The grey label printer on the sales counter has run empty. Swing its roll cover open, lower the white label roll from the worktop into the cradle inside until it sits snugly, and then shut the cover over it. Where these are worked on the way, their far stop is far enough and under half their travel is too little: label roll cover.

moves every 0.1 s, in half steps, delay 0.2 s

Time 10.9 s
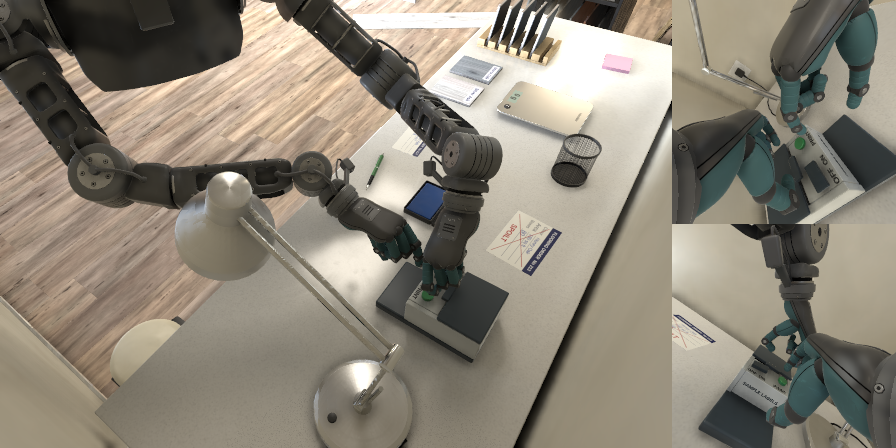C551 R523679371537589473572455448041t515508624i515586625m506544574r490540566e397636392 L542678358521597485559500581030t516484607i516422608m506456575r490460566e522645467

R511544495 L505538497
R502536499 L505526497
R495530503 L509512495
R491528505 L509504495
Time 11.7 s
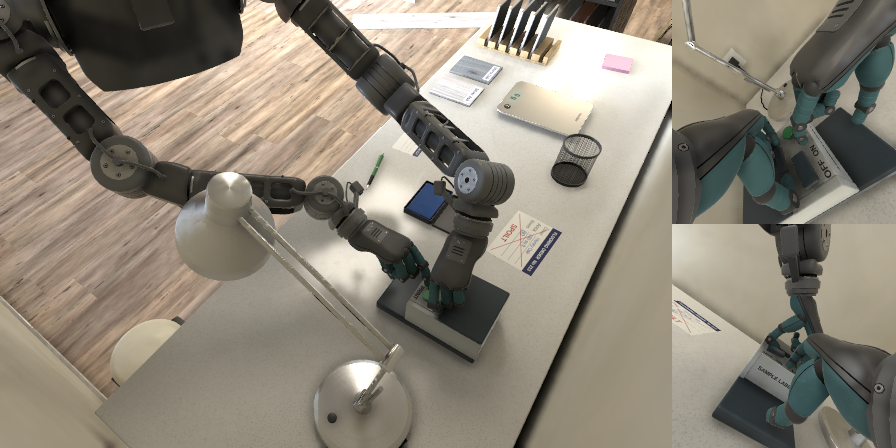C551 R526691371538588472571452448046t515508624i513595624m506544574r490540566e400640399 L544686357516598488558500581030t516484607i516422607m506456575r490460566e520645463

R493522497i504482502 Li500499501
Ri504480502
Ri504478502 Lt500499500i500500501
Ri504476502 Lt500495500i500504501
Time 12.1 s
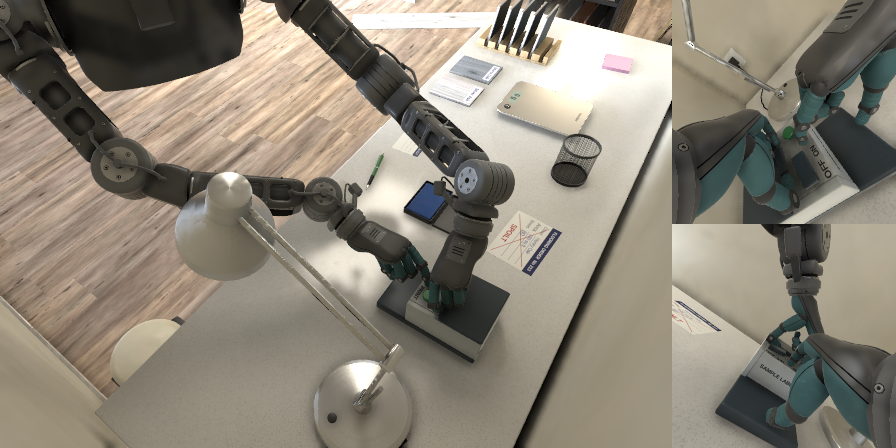C551 R525691371539587471570451448047t515508624i513597623m506544574r490540566e400640398 L544686357516598488558500581030t516484607i516422607m506456575r490460566e520645463

Ri504474501 Li500505500
R494524501i504472501 Lt500495499
Ri503471500 Lt500501499i501505500
Ri504470500 Li501505501
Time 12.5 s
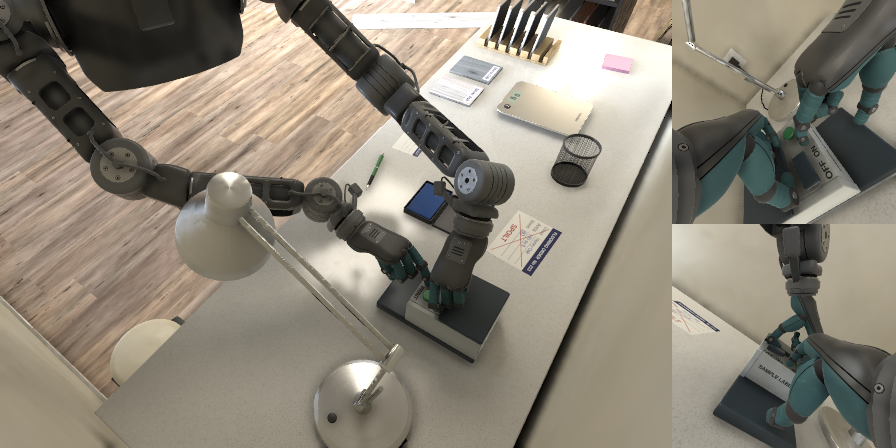C551 R526691370539587471570451448046t515508624i514594624m506544574r490540566e400640398 L544686357516598488558500581024t516481607i516426607m506456575r490460566e520645463

Ri504469499
Ri504468499 Lt500496499i500502499m500500499
Ri503467498 Lt500489498i501507497m500500497r500500497
Ri503466498 Lt501483496i502513494
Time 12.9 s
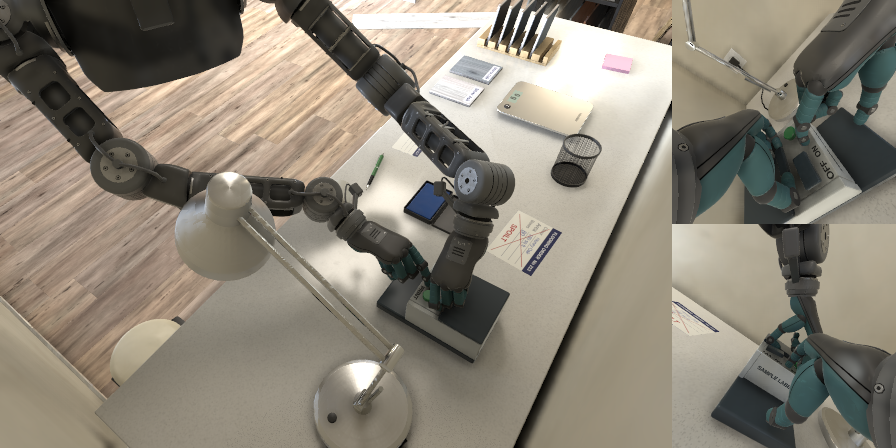C551 R526690370540587471570451448045t515508624i515592625m506544574r490540566e400640398 L544686356516598488558500581024t517482606i517430608m506456574r490460566e520645463

Li502514494m500500497r500500497
Ri504466497 L498500504t501483495i502516493m500500497r500500497
L498498504m500500497
Ri504466496 L498492501m500500497r500500497
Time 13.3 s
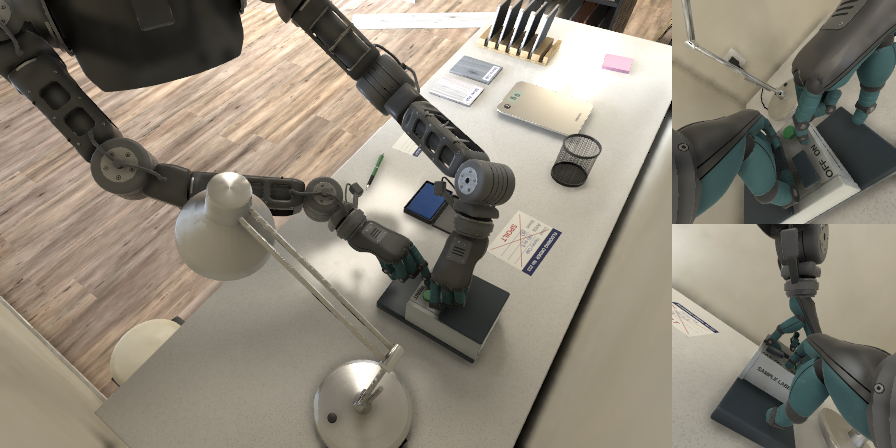C551 R526690370540587471570451448044t515508624i514591625m506544574r490540566e400640398 L544686357516598489558500581021t517479606i517430607m506456570r490459562e520645463

Ri504465496 L498486501m500500497r500500497
L500476500
L502468499m500500497r500499497
Ri504464495 L504460495497500499500
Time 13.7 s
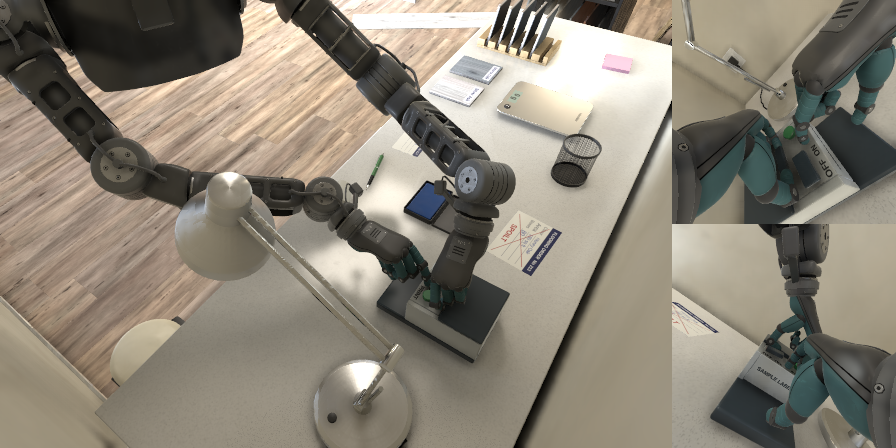C551 R526690370540587471570451448044t515508624i515590625m506544574r490540566e400640398 L544686357516598490558499581020t517478607i517429608m506456567r490459559e520645463

L502476496499500498500i503516493m500500497
L502484496m500499498r500499499
L502490499499498498500
L500496500
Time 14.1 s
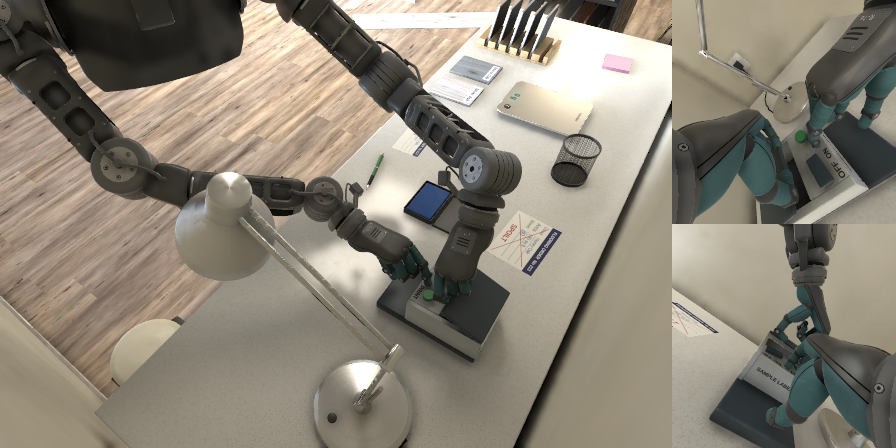C551 R526690370540587470570450448043t515508624i515589625m506544574r490540566e400640398 L545679356517598488559500581020t517478606i518430607m506456563r490458556e521643462

L498502501499500498500
hold
hold
L502494499498500497500t500488497i501512495r500499500
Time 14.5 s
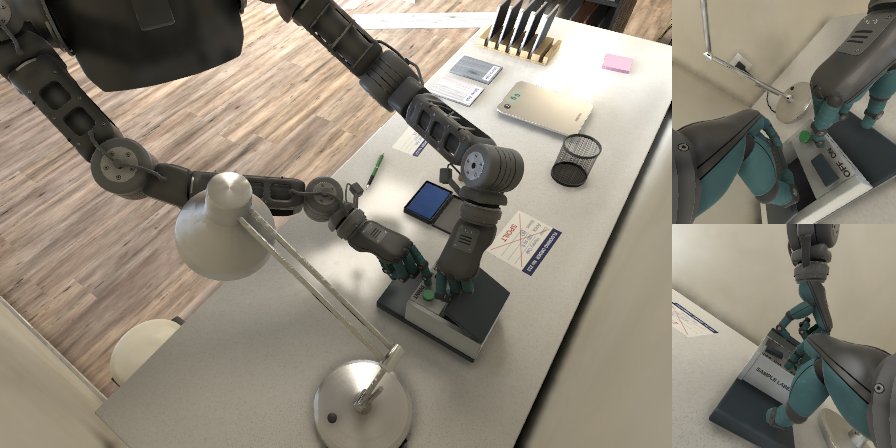C551 R526690370540587470570450448043t515508624i515589625m506544574r490540566e400640398 L546678356518598488559500581021t517478606i518430608m506455563r490458556e521642462

L509480492495500496500t500497499i500504499r500499500
L521466485493500492500t500501500i500499500r500501500
L530460477491500489500t500503500i500498500r500501500
L541462471491498485500
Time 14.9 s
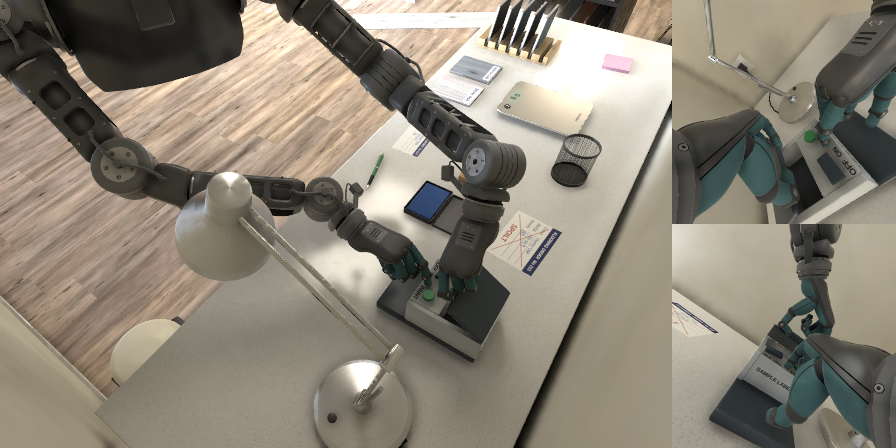C551 R526690370540587470570450448043t515508624i515589625m506544574r490540566e400640398 L548673354520597485559500581022t518479606i518429608m506455563r490457556e522640461

R489532505 L547470466491498485500t498501500
R496520500i503466495 L553482463491500485500
R506508494 L554494462490500487500
R512494488 L547504466493500488500
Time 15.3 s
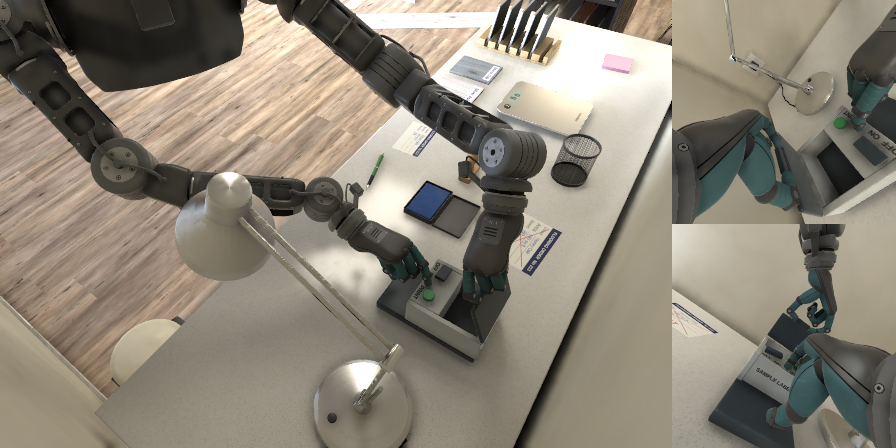C551 R527689369540587471570451448042t515508624i516587625m506544574r490540566e401640398 L559665346530593478559500581025t517482606i518428607m506455563r490458556e522634454

R510480489 L537508475494500490500
R496464498i502482496e499476479 L521494485t500498500
R479446501i500495499e475472452 L507476496
R451434497500498500500i498519504e443472425 L488464512i499498501m500500501r500500501
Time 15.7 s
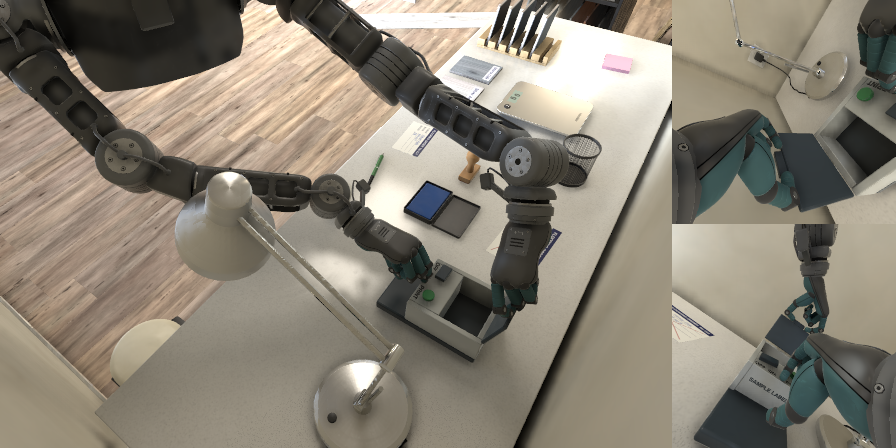C551 R528685368537589472571454447027t515508624i518557621m506544574r490540566e403635398 L567664340536590474559500581024t517481606i518428607m506455563r490458556e521627447

R421440494i497526504e414482416 L468464536502498503500i499498500m500501505r500501505
R397468492499496498500i498523503e389510429 L442476563505496509500i499499500m500502507r500502506
R388494489498492497500 L431482582506494513500m500501507r500502506
R392512484498492497500 L423488593508492516500m500500506r500501505
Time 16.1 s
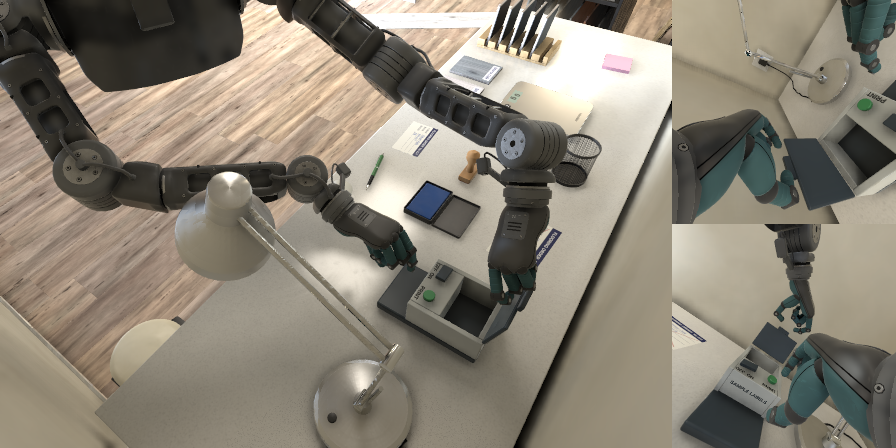C551 R514673367538588472572453449039t515508624i515581625m506544574r490540566e388633383 L561657347535591475558500582023t517479606i517426608m506457568r490459560e524632456

R404518484498494497500 L421494602509490523500
R427516488 L421502604512488528500r500500502
R448510492499498498500e446504488 L424510607514486531500m500500501
R473506498 L426516606515484533500
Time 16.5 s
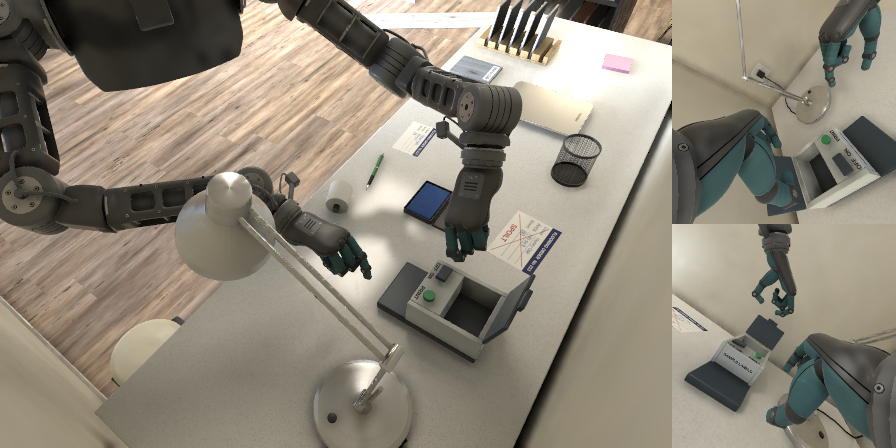C551 R495675364541587473573450452041t515508624i515585626m506544574r490540566e367638377 L544656367523596483552503586023t517479606i516426608m506457573r490460565e528642475

L429520606515484533500
L429526606516484535500
R502500499 L432532607516482537500r500500501
L431536605516482537500
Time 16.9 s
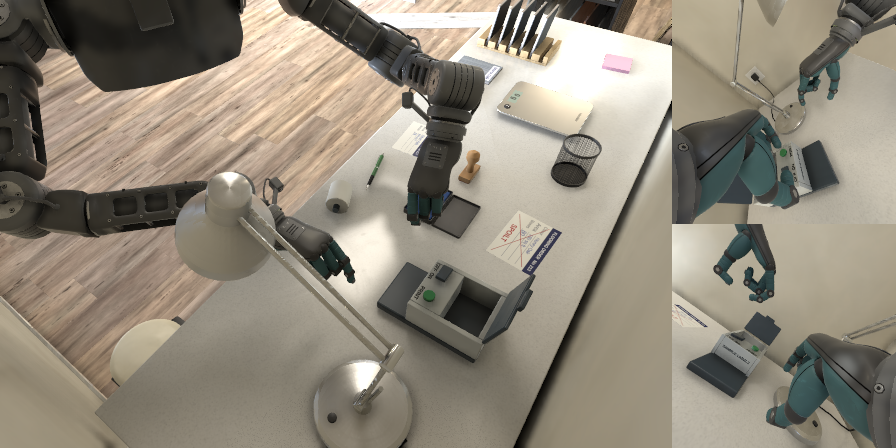C551 R491676363542587473573450453041t515508624i515585626m506544574r490540566e363637376 L528660389502600494541505591023t517479606i516426608m506457574r490460565e527647495

L431540605517484536500
L434546603516484535500
L436550602515484533500e438526598
L441550595513486529500
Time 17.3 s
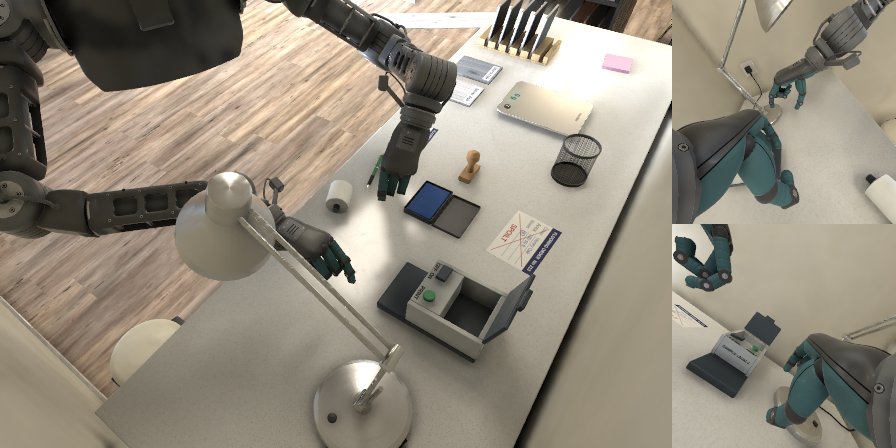C551 R492676363542587473573450453041t515508624i515585626m506544574r490540566e363637376 L512669414475597504527503596023t517479606i516426608m506457574r490460566e520651516

L447548582510490524500
L460540562507494515500
L472530543504498507500
R500500500 L486518523
